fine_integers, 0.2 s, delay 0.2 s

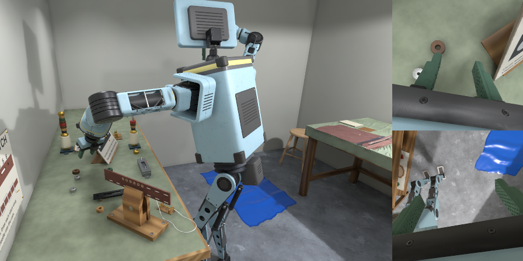R 326 -426 543, 0 0 -100, 0 -100 0, 110. L 510 429 105, 58 -5 -81, -10 -100 0, 49. Base. Camera -532 1085 625, 50 -80 -33, -84 -54 2
32554,-42638,54267,-31404,-9,-37,11000,50973,42941,10491,29655,-1442,9476,4909,0,0,0

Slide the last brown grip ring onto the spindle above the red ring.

32593,-42649,54250,-31408,-9,-27,11000,53215,46920,7748,29729,-1604,9327,4909,-17,3,2
